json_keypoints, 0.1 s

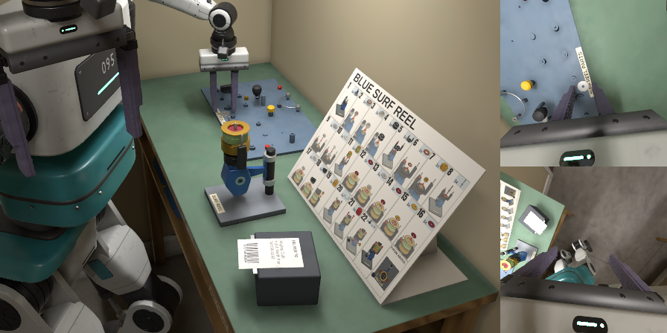R 243 -278 405, 0 0 -100, -63 -78 0, 128. L 213 531 33, 0 0 -100, -93 -36 0, 41. Base. Camera 552 -786 757, -16 81 -56, 98 20 1
{"right": {"points": [242.8, -278.7, 524.9, 289.7, -221.0, 405.1, 196.3, -335.8, 404.7]}, "left": {"points": [213.6, 531.0, 153.1, 184.6, 519.6, 33.2, 241.7, 541.7, 33.0]}, "base": [0.0, 0.0, 0.000]}

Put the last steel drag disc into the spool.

{"right": {"points": [242.7, -278.5, 524.6, 289.6, -220.8, 404.9, 196.2, -335.6, 404.4]}, "left": {"points": [213.5, 528.8, 146.1, 185.5, 518.5, 25.9, 242.6, 540.7, 26.3]}}
